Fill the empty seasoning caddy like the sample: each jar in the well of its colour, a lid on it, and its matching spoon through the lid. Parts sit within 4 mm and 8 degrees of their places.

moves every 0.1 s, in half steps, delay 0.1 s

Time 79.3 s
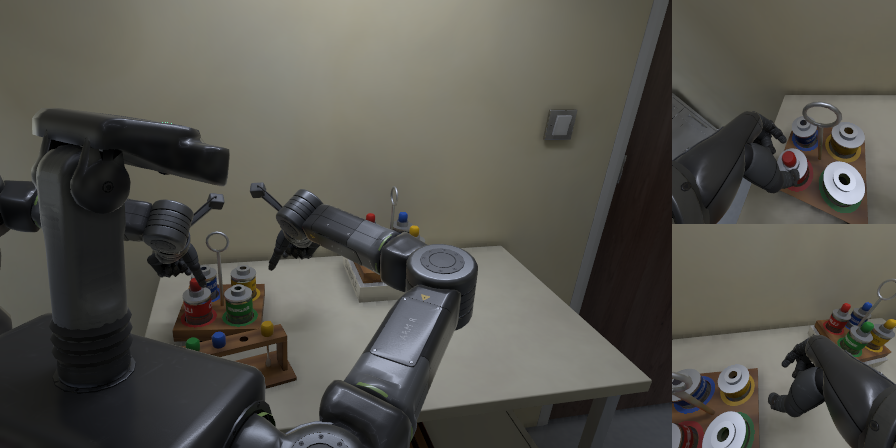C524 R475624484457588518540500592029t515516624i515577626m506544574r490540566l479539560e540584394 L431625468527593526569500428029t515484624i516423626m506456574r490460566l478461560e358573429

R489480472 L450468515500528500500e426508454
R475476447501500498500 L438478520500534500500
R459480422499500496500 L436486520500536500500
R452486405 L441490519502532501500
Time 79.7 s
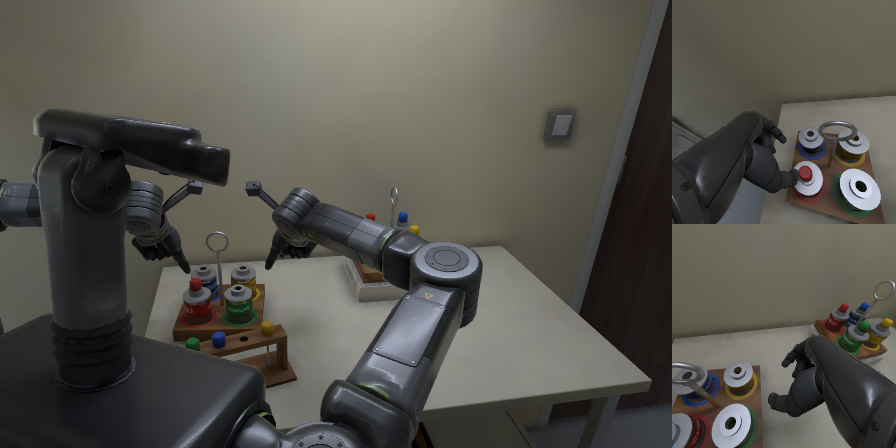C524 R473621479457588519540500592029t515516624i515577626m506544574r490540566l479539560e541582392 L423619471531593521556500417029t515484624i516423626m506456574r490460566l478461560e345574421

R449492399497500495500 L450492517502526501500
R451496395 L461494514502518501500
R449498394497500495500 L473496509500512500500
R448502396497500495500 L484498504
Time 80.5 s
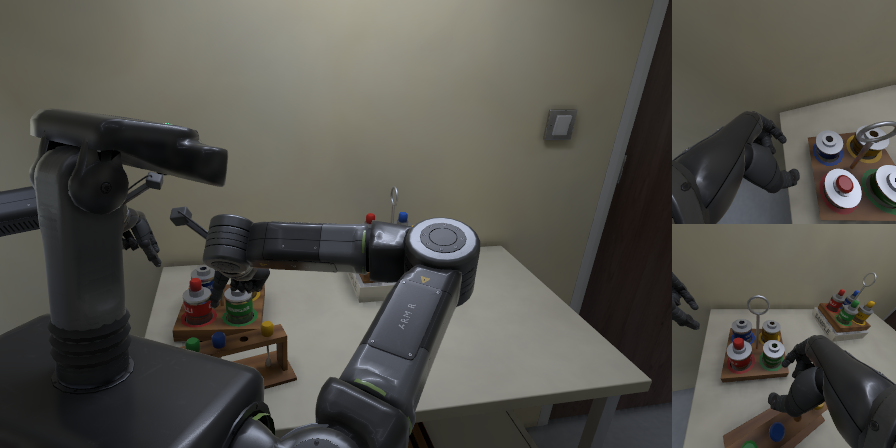C524 R452620440463591516540500592029t515516624i515577626m506544574r490540566l479539560e538573392 L410618475535593514537500407029t515484624i516423626m506456574r490460566l478461560e332582410

R459510418
R471514442
R482514460498500499500
R493508481
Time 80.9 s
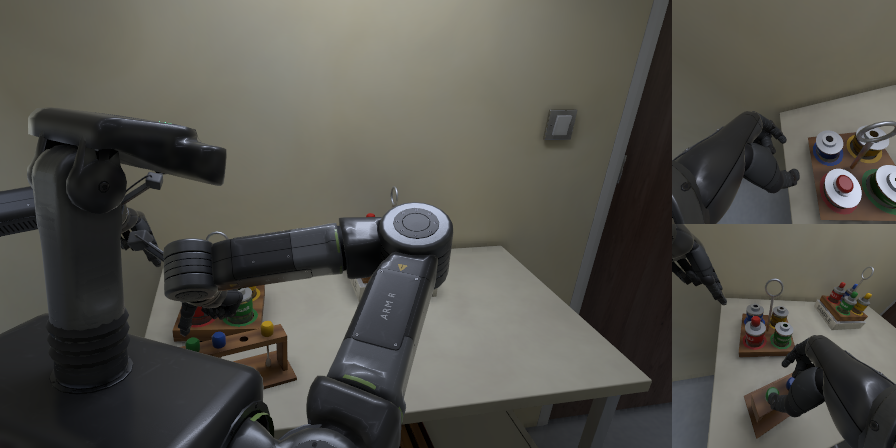C524 R444623424465592516540499592029t515516624i515577626m506544574r490540566l479539560e529570395 L410618475535593514537500407029t515484624i516423626m506456574r490460566l478461560e332582410

R498502491
hold
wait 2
R499516498t500505500i500494500
R499532498
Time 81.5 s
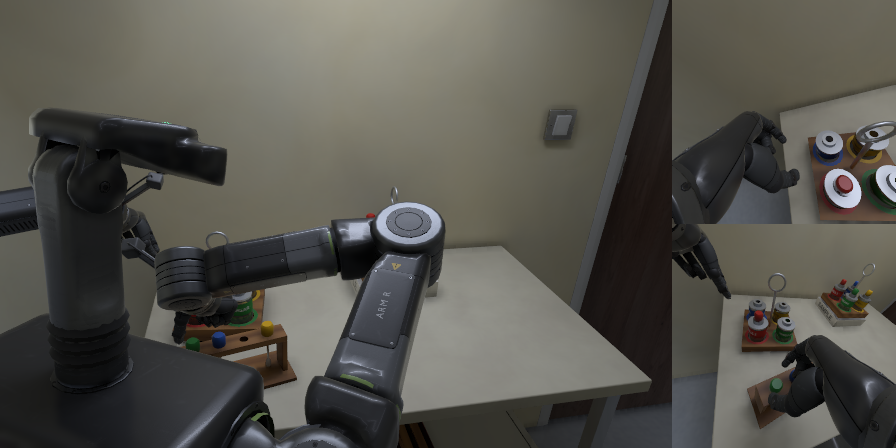C524 R443624422465593515540500592029t515516624i515577626m506544574r490540566l479539560e528570395 L410618475535593514537500407029t515484624i516423626m506456574r490460566l478461560e332582410

R499542498i500494500
R501536498t500504500i500494500
R501524496t500504500i500494500
R501510496t500504500i500494500
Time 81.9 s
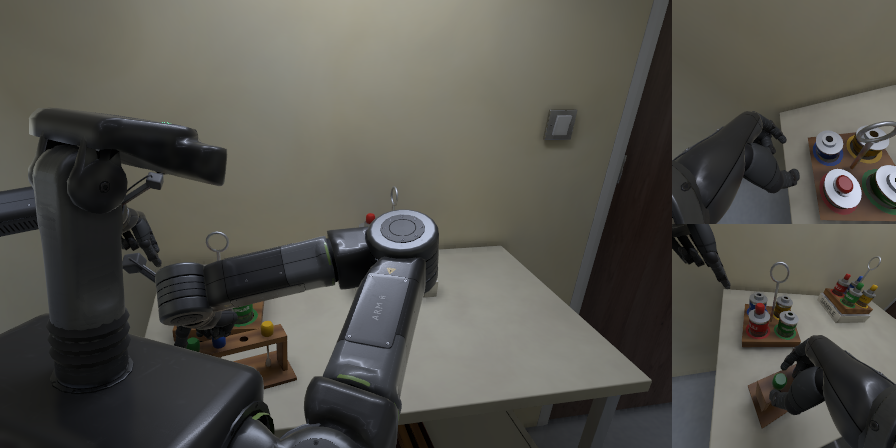C524 R443631422465593515540500592021t516521624i515570626m506544574r490540566l479539560e527574397 L410618475535593514537500407029t515484624i516423626m506456574r490460566l478461560e332582410

Rt499504500i500493500
Rt499504500i500493500
Rt500505500i500497499
Rt500501500i500497499
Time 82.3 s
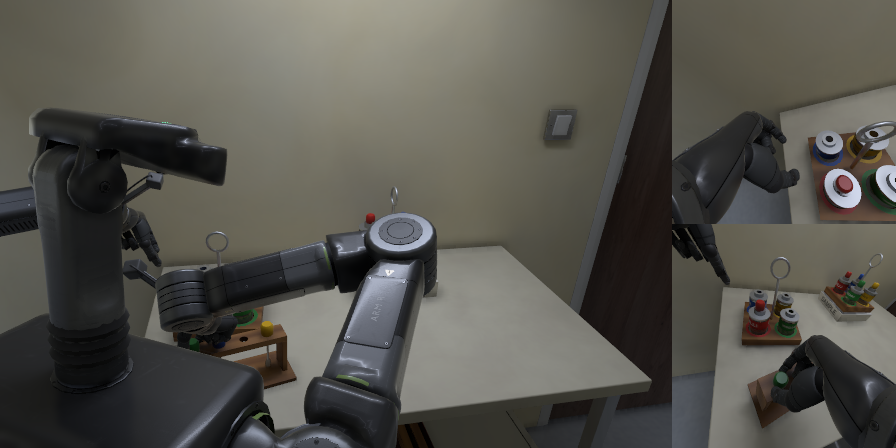C524 R443633421465593515540500592012t515526625i515563626m506544574r490540566l479539560e527575397 L410618475535593514537500407029t515484624i516423626m506456574r490460566l478461560e332582410

Rt501508498i502490497m500500499r500500499l500500499
Rt501515496i503482495m500500497r500500497l500500497
Rt502521493i504478492l501500497
Rm500500497r500500497
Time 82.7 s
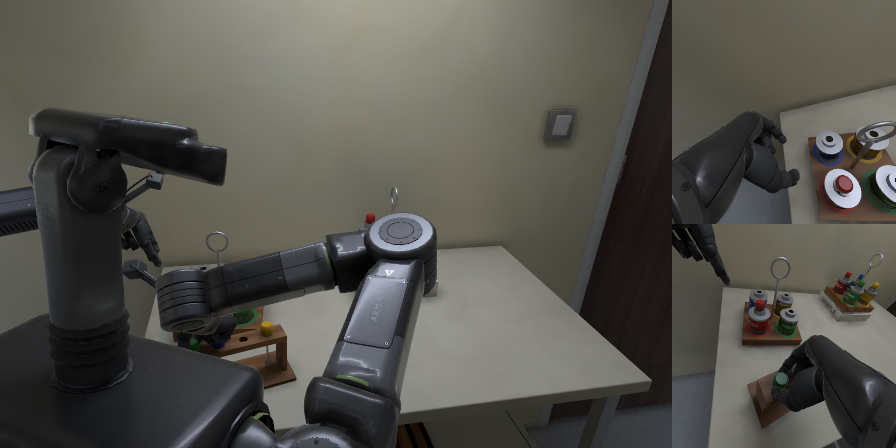C524 R443633421465593515540500592010t515527624i516561626m506544573r490540565l478539559e527575397 L410618475535593514537500407029t515484624i516423626m506456574r490460566l478461560e332582410

Rt502521493i503479492m500500497r500500497l501501498
R501490498m500500497l501500498
R501474498m500500497r500500497l500500498
R502456499m500500497r500501497l500500498
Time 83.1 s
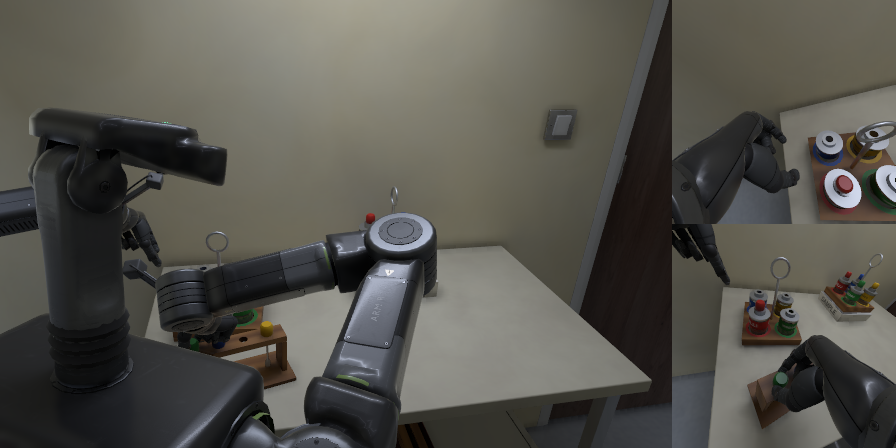C524 R443633421465593515540500592009t515528624i516561626m506544569r490540561l479540556e526575397 L410618475535593514537500407029t515484624i516423626m506456574r490460566l478461560e332582410

R503444497
R501436498t503520494m500500497r500501498l500501498
R501432498
R501430498m500500497r500501498l500501498
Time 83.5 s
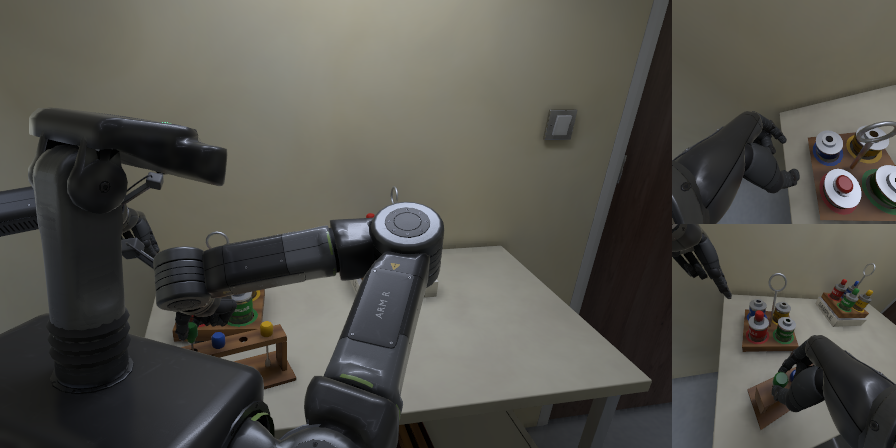C524 R443623422465593515540500592009t515528624i516561626m506544566r490541558l479540553e528569395 L410618475535593514537500407029t515484624i516423626m506456574r490460566l478461560e332582410

R503424497
R503426503
R506438514m500501499r499502499l500501499
R511454541500502500500
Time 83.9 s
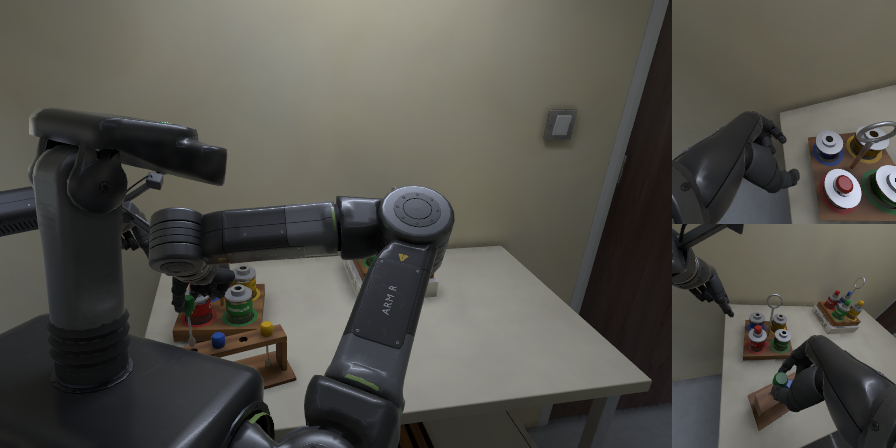C524 R443609422465593515540500592009t515528624i516560626m506544563r490541556l478541551e528563392 L410618475535593514537500407029t515484624i516423626m506456574r490460566l478461560e332582410

R519470572500506500500
R525484596500508500500
R529494610500510500500
R531500612502510501500
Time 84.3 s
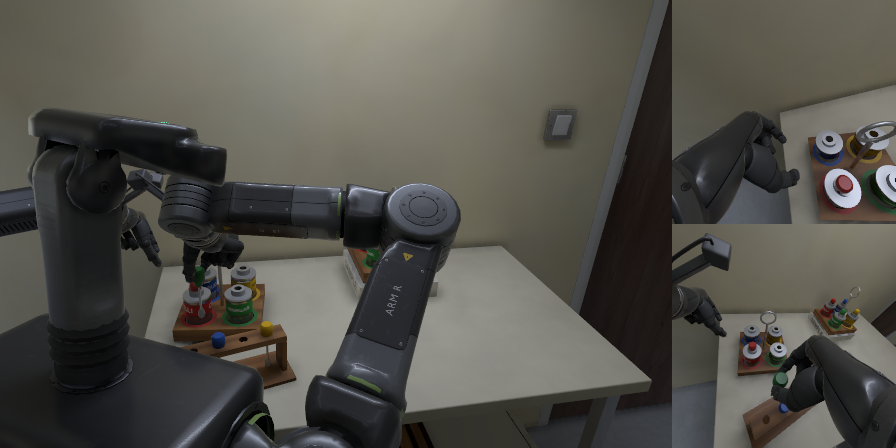C524 R446602434466593516543501590010t516528624i516560626m506545563r490543556l478542551e530562391 L410618475535593514537500407029t515484624i516423626m506456574r490460566l478461560e332582410

R529504612502510501500
R527508605502508499500
R525510596502508499500
R520514576502506501500
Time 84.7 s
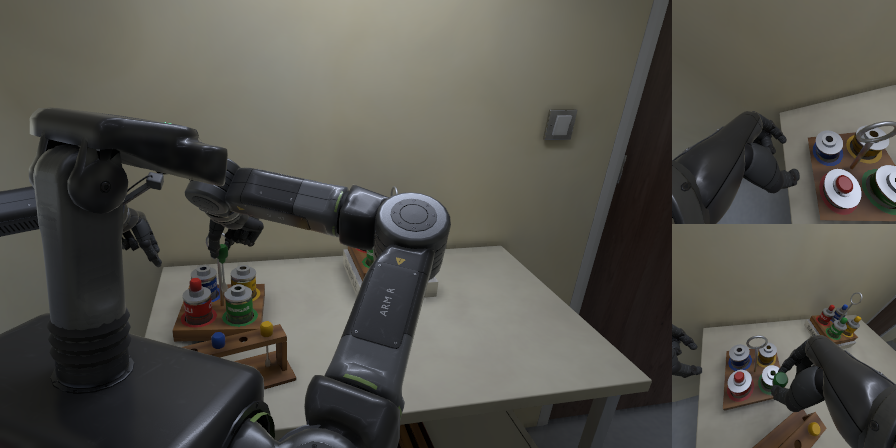C524 R451603457467593517548501588010t516528624i516560626m506545563r490543556l478542551e527567394 L410618475535593514537500407029t515484624i516423626m506456574r490460566l478461560e332582410

R515516552
R508514525502502501500
R504506509
hold
